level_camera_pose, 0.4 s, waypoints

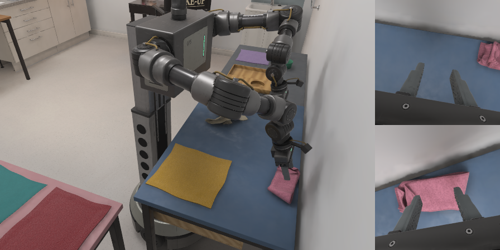R 402 743 735, 35 93 -8, -44 9 -89, 56. L 457 679 1034, 33 93 -18, -44 -2 -90, 46. Base. Camera 1668, 1 59 81, 100 -2 0
R600686434535593492456509411056 L614670508533593482456498410046 B500500500

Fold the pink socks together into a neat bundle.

R596686425535593493456510411056 L614670509
